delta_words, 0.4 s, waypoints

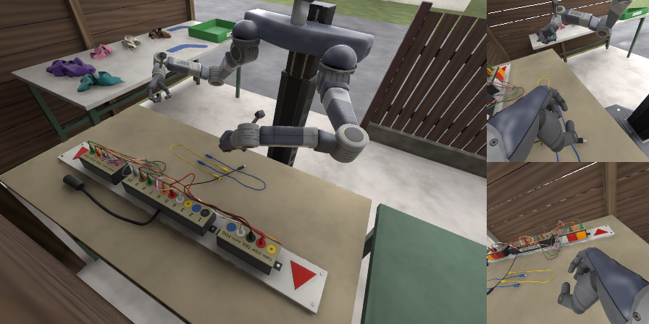R -343 560 967, 59 58 -56, -69 0 -73, 11, tips 18 28 106, 18 65 108, 7 43 75, -10 41 66, -22 39 59. L 8 590 692, 26 89 37, 82 0 -58, 11, tips 18 -28 106, 17 -65 108, 6 -43 74, -10 -40 66, -21 -39 59. Base. Camera 1482, 4 70 72, 100 -6 0

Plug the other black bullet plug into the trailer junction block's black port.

R left 1 down 1 tipaway 0 open 1t500500500i500500500m500500500r500500500l500500500 L left 1 tipaway 0 open 1t500500500i500500500m500500500r500500500l500500500 B495528501
